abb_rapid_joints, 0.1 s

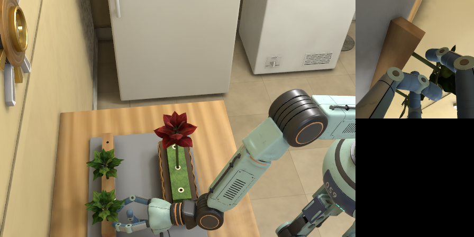R joints 3 54 91 31 -51 -14, 734 -144 72, 86 -45 -25, 22 -12 97, 39, tips 0 28 103, 23 13 146, -23 13 146. Torso joints 286. Base. Camera 852 464 1134, -29 -61 -74, -91 42 1
MoveAbsJ [3.3,53.7,91.1,30.9,-50.6,-13.6], vmax, fine, tool0;
g_MoveTo 38.6;
Set_thumb [0.0,28.4,102.7];
Set_index [23.1,13.5,146.4];
Set_middle [-23.1,13.3,146.4];
Set_torso [285.8];
Set_base [0.0,0.0,0.0];

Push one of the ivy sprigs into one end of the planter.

MoveAbsJ [4.8,55.2,86.5,29.2,-46.7,-14.2], vmax, fine, tool0;
g_MoveTo 38.0;
Set_thumb [0.0,28.5,102.6];
Set_index [22.5,12.7,145.8];
Set_middle [-22.6,12.9,145.8];
